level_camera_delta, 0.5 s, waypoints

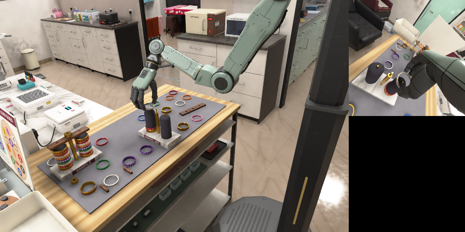R -163 541 1033, -1 100 -1, -64 -1 -77, 54, tips 21 16 149, 28 90 150, 5 89 150, -16 82 146. Base. Camera 723, -4 51 86, 100 7 0

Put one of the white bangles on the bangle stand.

R501559501500500500485t500505500i500498500m500498500r500500500 B500500500
